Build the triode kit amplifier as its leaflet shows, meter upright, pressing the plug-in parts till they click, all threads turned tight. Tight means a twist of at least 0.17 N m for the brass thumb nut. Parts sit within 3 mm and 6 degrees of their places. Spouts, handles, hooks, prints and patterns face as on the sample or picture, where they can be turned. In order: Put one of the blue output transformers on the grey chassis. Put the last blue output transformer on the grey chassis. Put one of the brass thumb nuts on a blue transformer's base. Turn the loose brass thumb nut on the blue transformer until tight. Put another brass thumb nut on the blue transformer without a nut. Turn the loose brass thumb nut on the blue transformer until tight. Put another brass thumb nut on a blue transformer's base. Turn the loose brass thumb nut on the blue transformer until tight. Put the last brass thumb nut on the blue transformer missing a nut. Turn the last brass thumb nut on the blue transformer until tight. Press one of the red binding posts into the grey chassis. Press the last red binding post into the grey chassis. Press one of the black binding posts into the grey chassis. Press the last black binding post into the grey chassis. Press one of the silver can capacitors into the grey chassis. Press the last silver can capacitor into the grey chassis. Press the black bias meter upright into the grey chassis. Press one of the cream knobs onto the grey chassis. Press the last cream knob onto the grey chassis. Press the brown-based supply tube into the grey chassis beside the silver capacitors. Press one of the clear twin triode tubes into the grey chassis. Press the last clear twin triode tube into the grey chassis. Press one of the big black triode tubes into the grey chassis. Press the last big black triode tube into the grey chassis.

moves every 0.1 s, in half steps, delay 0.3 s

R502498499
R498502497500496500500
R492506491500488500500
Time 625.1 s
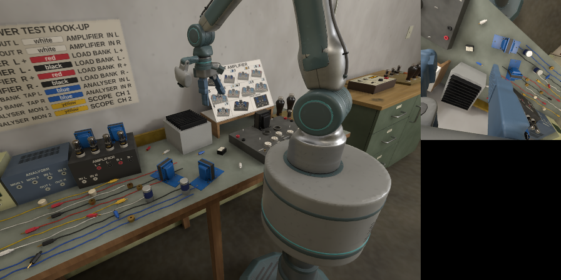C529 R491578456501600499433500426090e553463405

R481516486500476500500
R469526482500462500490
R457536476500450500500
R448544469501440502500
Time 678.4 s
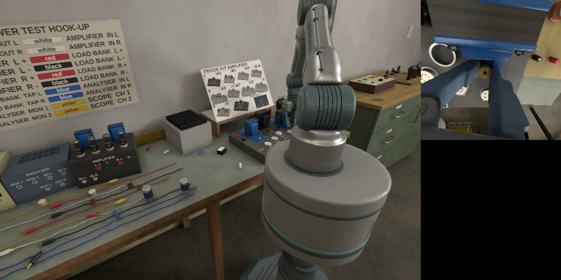C529 R606640522506600502594494532024e591498466

R498498501499476498500
R499498506500450500500
R497498507500422500500
R493496507500402500500
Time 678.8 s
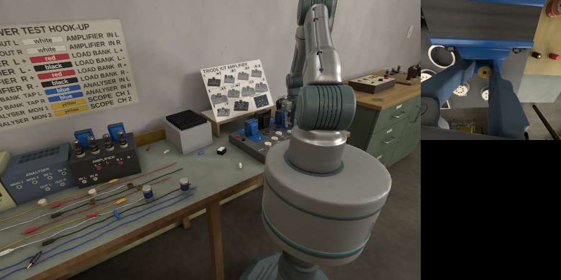C529 R606640522507600502593493537032e591498466

R490496507500394500500
R489496505500392500500
R488498501500392500500
R487498499502392499500
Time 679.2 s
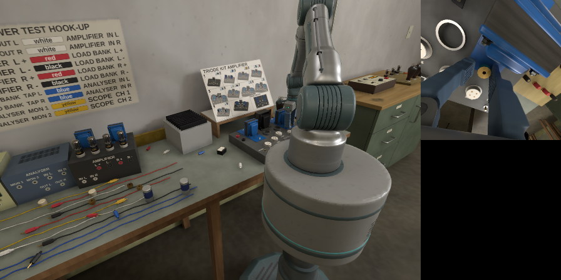C529 R605640524504600505558493581032e591498466

R485496496502392499500
R487496494500392500500
R489498491498392501500
R491498489500392500500
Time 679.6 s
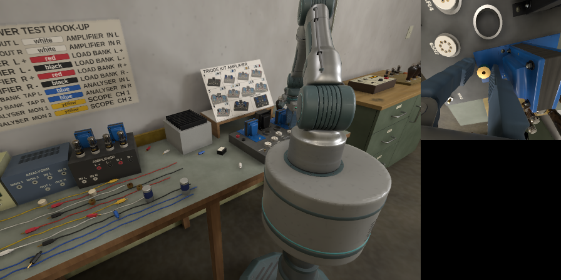C529 R602640524499600507482493598032e592498466

R493496486500394500500
R494496484500394500500
R496498483500392500500
R499498484499392498500
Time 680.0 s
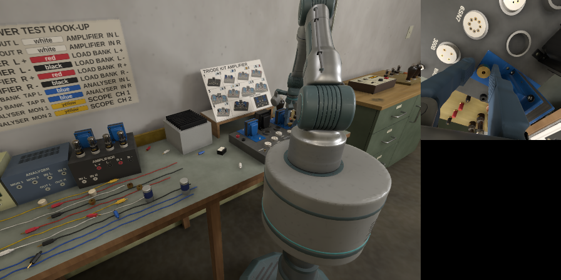C529 R599640522494600503412493547032e592498466

R502498484499392498500
R504498485500396500500
R507498488500414500500
R507496493500436500480
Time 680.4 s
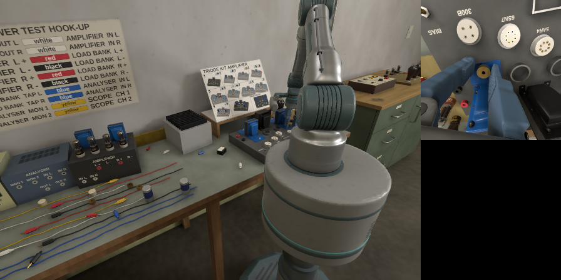C529 R599640520494600499402493479032e592499466

R505496497500466500500
R503498498499488498500
hold
hold
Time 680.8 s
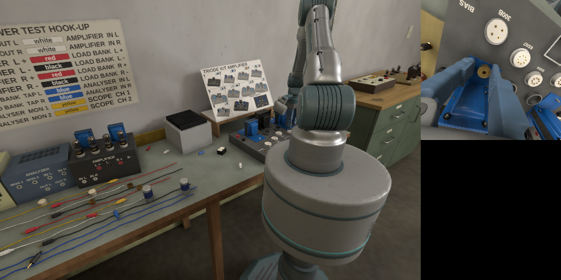C529 R600640518495600495430493429031e592499466

hold
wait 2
R499498498501524502500
R497498502501552502500
R496498505500578500500
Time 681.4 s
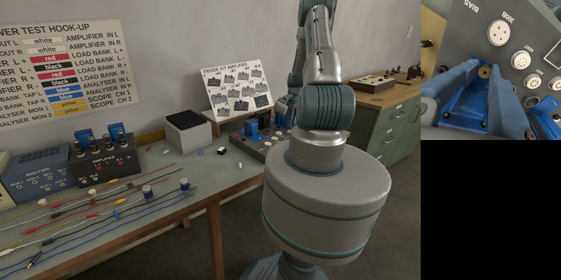C529 R600640519495600495431493428023e592499466

R497498507500596500500
R498498508501606502500
R500498507501608502500
R503498508503608501500
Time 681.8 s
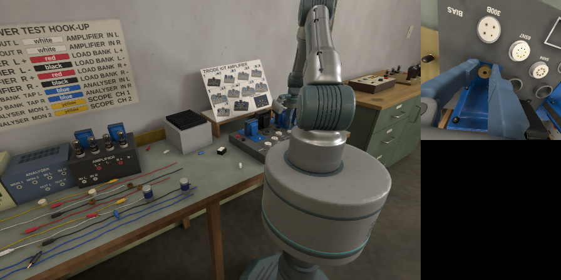C529 R600640519494600497411493455023e592499466

R504498507503608501500
R506498506501606502500
R508498504501606502500
R508498502503608501500
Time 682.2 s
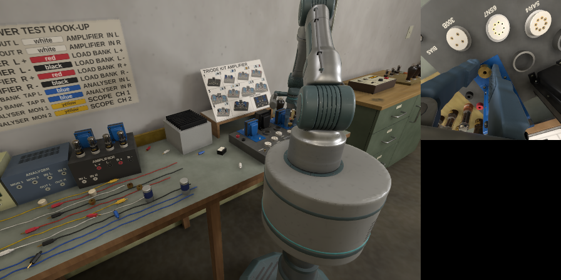C529 R600640522494600502406494533023e592499466

R510498501503608501500
R511498498503606501500
R509498496503606501500
R510498493503608501500
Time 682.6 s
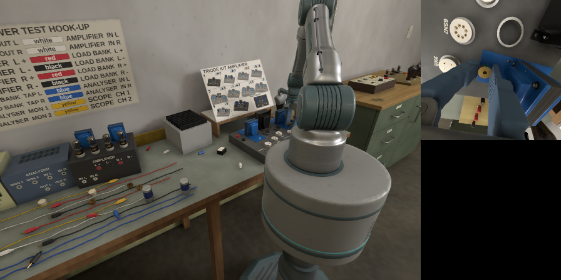C529 R602640524498600506467494594023e592498466

R509498492503608501500
R508498490502608499500
R507498488502604499500
R502498489502586499500
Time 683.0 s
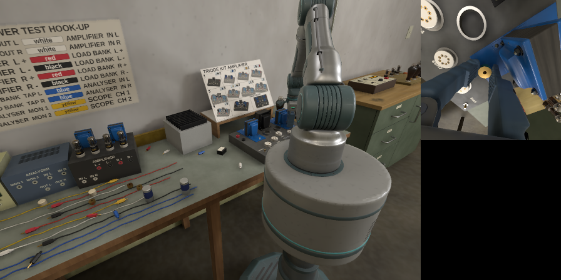C529 R604640524502600505535494593023e592498466

R501498490502564499510
R500498493499534498508
R499498496499510498500
hold
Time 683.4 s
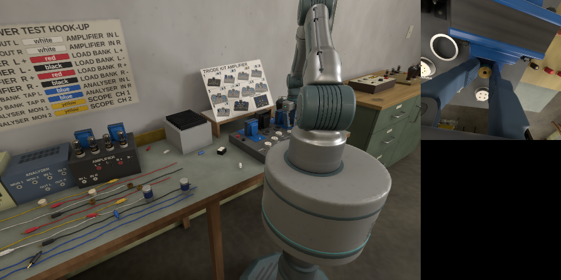C529 R606640522505600503589494545023e591498466

R496498498502496499500
R498498501500476500500
R498496504500450500500
R496496508500422500500
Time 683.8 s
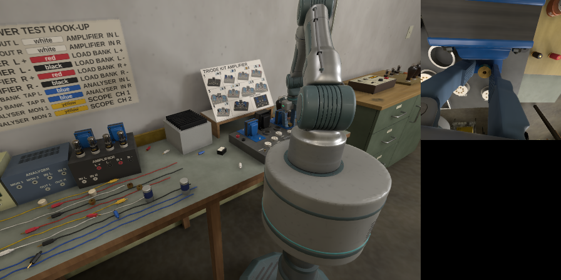C529 R606640522506600502595493530032e591498466

R493496507500402500500
R492498506502394499500
R489498505502392499500
R487496502500392500500
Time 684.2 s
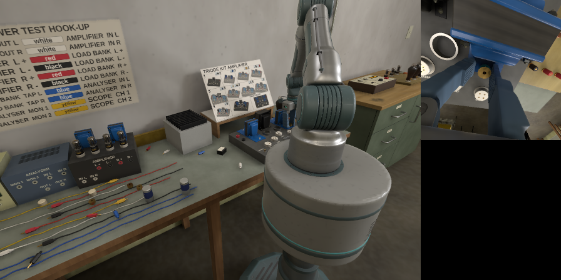C529 R605640523505600504580493560032e591498466

R487496499500392500500
R488498496500392500500
R488498493500392500500
R487496492500392500500
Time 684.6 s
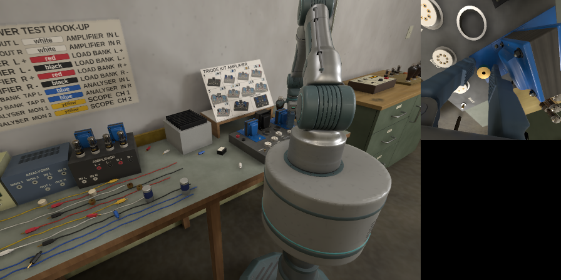C529 R603640524501600507513493599032e592498466

R489496488500392500500
R491496487500392500500
R494498484500394500500
R497498485500394500500
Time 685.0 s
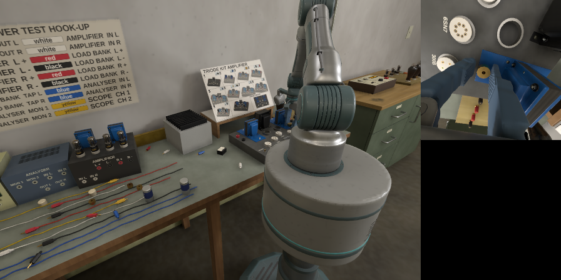C529 R600640524496600505437493578032e592499466

R499498484500392500500
R502498484500392500500
R504498485499396498500
R507498488499414498500
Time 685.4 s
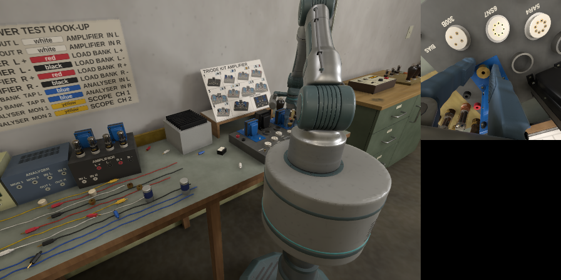C529 R599640521493600501401493510032e592499466

R507498493500436500481
R507496496500464500500
R503496498
hold
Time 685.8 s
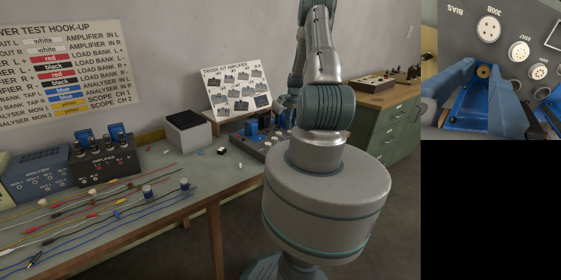C529 R600640519495600496420493440032e592499466

R501496497500506500500
R499496498500524500500
R497496502500548500500
R496496505501576502500
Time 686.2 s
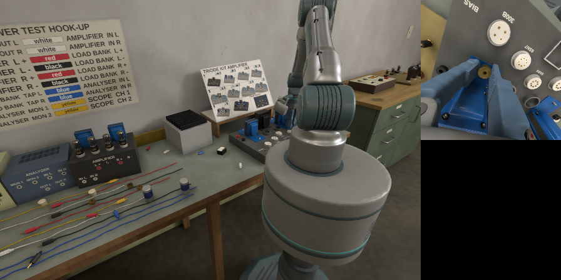C529 R600640518495600495431493428023e592499466

R497496507501598502500
R498496508501606502500
R500496507501606502500
R503496508501608502500
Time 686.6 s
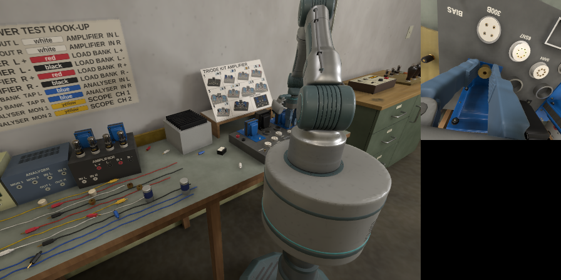C529 R600640519494600497411493455023e592499466

R504496507501608502500
R506496506501608502500
R508496504501608502500
R508496502501606502500
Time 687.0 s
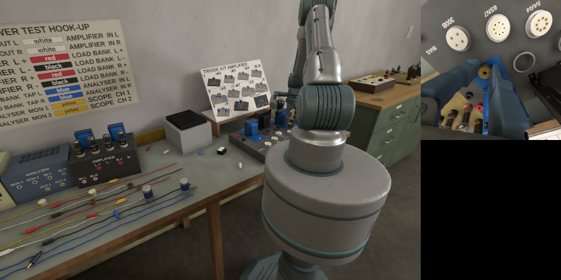C529 R600641522494600502406493532023e592499466

R510496501501606502500
R511496498503608501500
R511496495503608501500
R510496493503608501500
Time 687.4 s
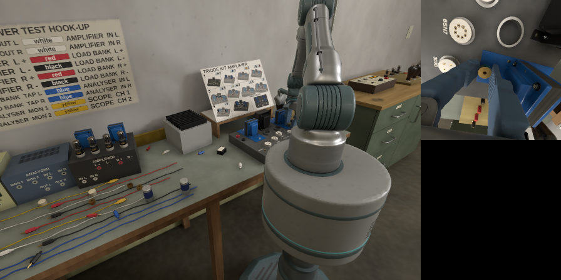C529 R601641524498600505457494590023e592498466

R509496492503608501500
R508496490503606501500
R507496488503602501500
R504496488502586499500
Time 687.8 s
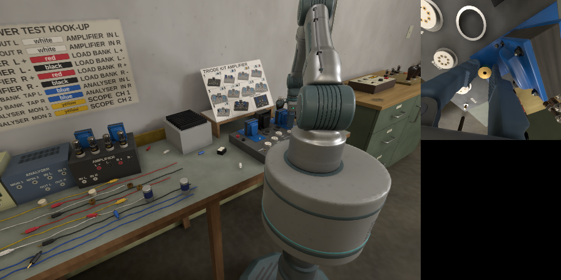C529 R604641524503600505545494589023e591498466

R501496490502564499500
R500496493502536499500
hold
hold
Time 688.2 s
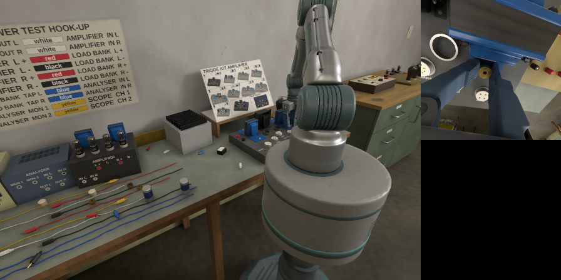C529 R606641522506600502591494540023e591499466

hold
R498496497501498497510
R498496497501498497509
hold
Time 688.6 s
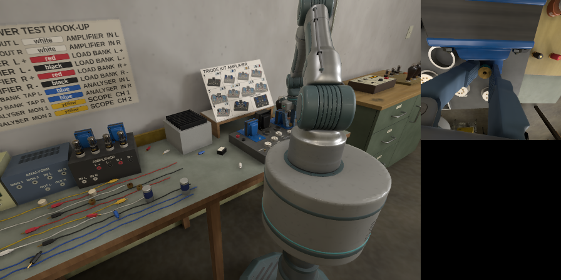C529 R606641522506600502595494530023e591499466

hold
hold
hold
R499496498500486500500
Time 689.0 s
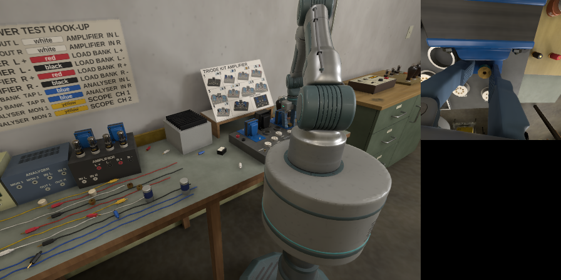C529 R606641522507600502595493530032e591499466

R499496503500464500500
R499496506500436500500
R496496508500410500500
R493498507500396500500
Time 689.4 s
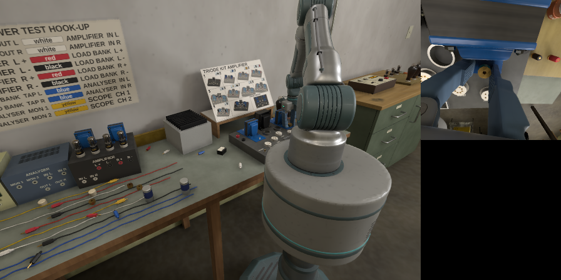C529 R606641522507600503593493537032e591498466

R489498505500394500500
R487498502500392500500
R486496500502392499500
R487496499502392499500
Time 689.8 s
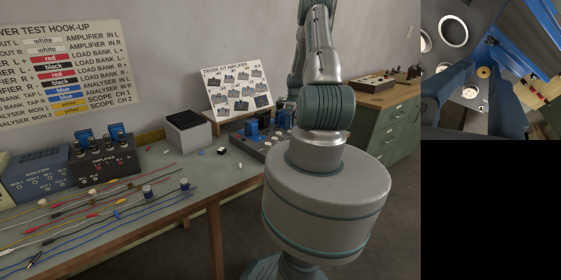C529 R605641524503600506550493586032e592499466

R487496494500392500500
R489498491500392500500
R491498489500392500500
R491498487500392500500
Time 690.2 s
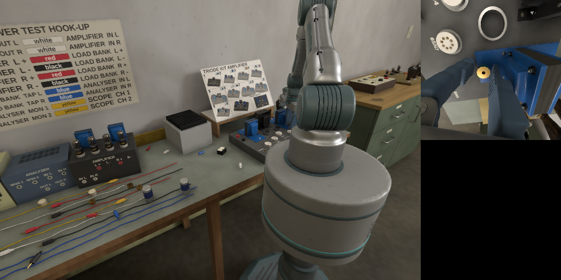C529 R601640524498600506463493593032e592498466

R493496486500394500500
R496496486499394498500
R497496485499392498500
R501498483500392500500
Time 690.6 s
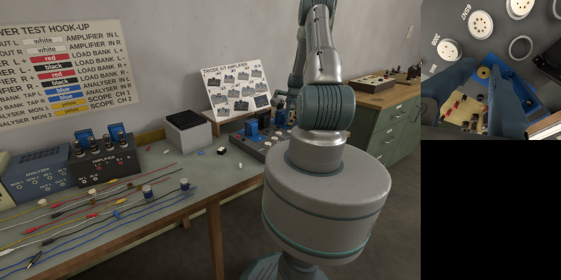C529 R599641522494600503412493547032e592499466

R503498483500392500500
R506498487500404500500
R507498493499424498500
R508498494499452498480
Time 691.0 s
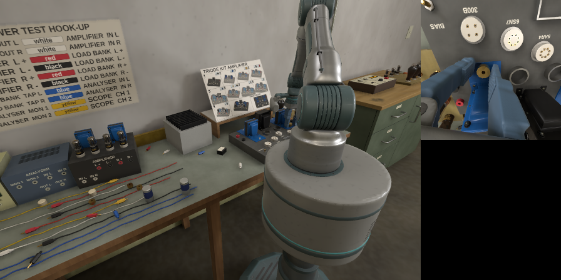C529 R599640520493600498405493470032e592499466

R505498497500478500500
hold
hold
hold
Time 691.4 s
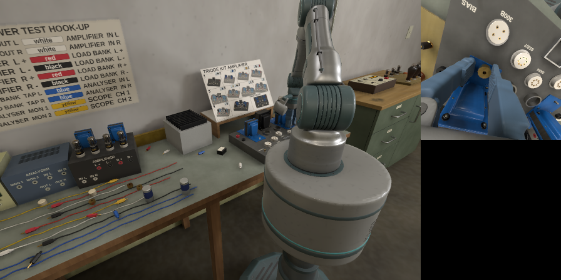C529 R600641518495600495430493429026e592499466

hold
R499498498500514500500
R497496499500536500500
R497498502500562500500
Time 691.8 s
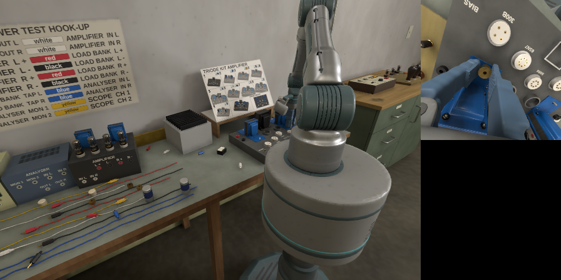C529 R601641519495600495431493428023e592499466

R496498505501588502500
R497498507501602502500
R500498507501606502500
R503496508501608502500
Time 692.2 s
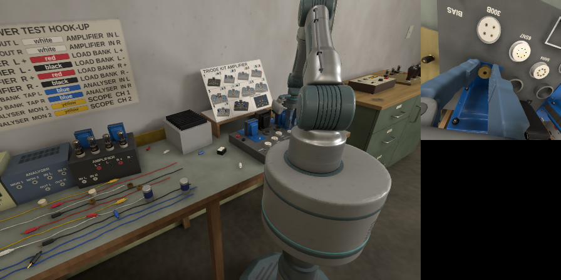C529 R600641519494600497411493455023e592499466

R503496508501608502500
R506496506501608502500
R508496504502608503500
R509496503503606501500
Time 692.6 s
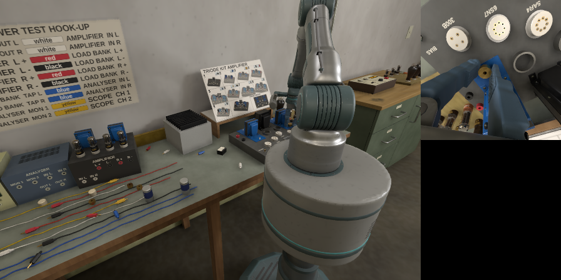C529 R600641522494600502406494533023e592499466

R511496502503606501500
R512496499503608501500
R511496498503608501500
R511496495502608499500
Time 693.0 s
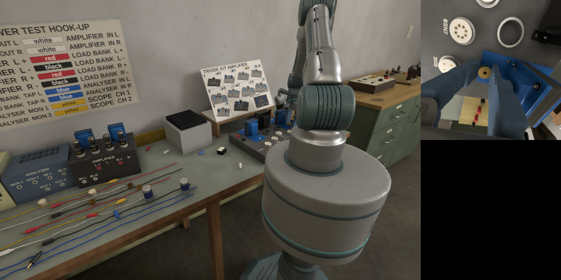C529 R602641524498600506466494594023e592499466

R510496493502608499500
R509496492502608499500
R508496490502606499500
R505496489502596499500
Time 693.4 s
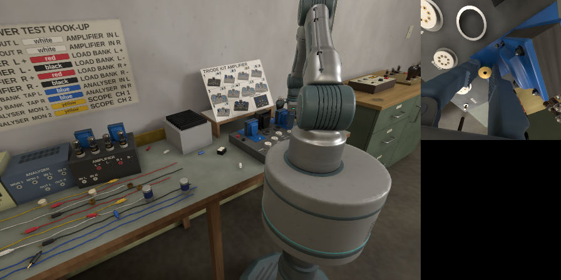C529 R604641524502600506536494593022e592498466

R503496491502576499500
R502496492500550500510
R499496496500522500500
hold
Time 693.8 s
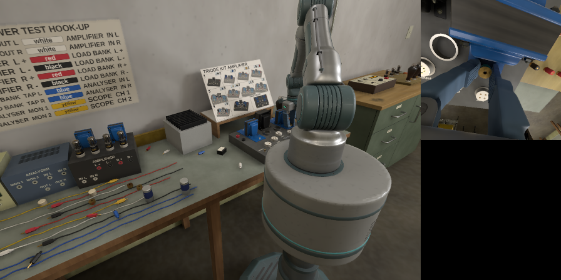C529 R606641522506600503589493545022e591499466

hold
R500496500502486499500
R501496502500464500500
R499496506500436500500
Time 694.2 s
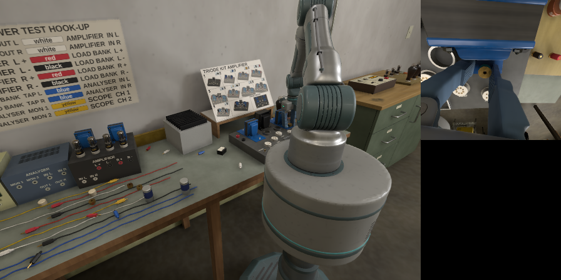C529 R606641522506600502595493530033e591499466

R496498508500412500500
R493498507501398497500
R490498507502392499500
R488496503500392500500
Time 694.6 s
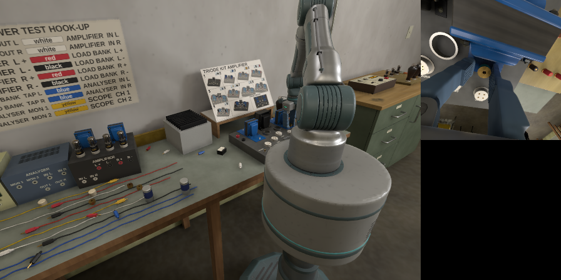C529 R605641523505600504579493561033e591499466

R487496499500392500500
R486496497500392500500
R487498494500392500500
R488498493500392500500
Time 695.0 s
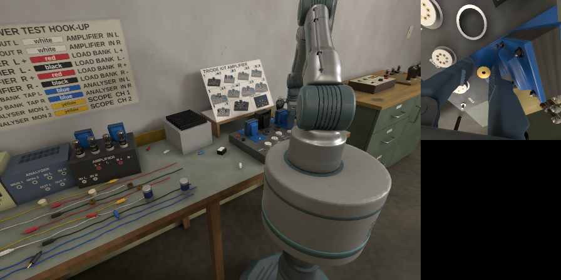C529 R603641524501600506512493599033e592499466

R489498491500392500500
R491496487500394500500
R493498486500394500500
R496498483500392500500
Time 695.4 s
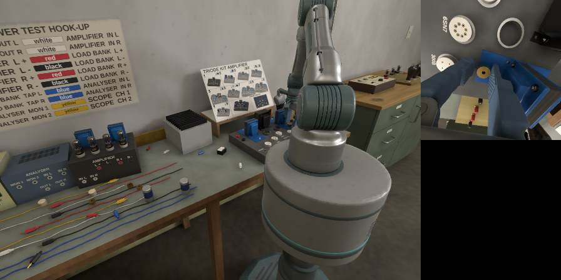C529 R600641524496600505437493578033e592499466

R499498484500392500500
R501496483500392500500
R503496483499392498500
R506498487499404498500
